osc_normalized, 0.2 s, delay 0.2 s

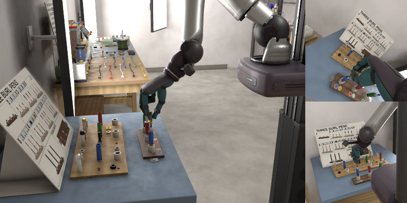R 487 129 141, 8 2 -100, 99 8 8, 0, tips 15 39 124, 24 53 125, 6 51 125, -10 41 59, -22 40 54. Base. Camera 542 1093 514, -6 -95 -32, -100 7 -1

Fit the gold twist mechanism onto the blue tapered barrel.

[0.001, 0.004, -0.068, 0.000, 0.000, 0.000, 1.00, 0.000, 0.000, 0.000, 0.000, 0.000, 0.000, 0.000, 0.000, 0.000, 0.000, 0.000, 0.000, 0.000, 0.000, 0.000, 0.000, 0.000, 0.000]
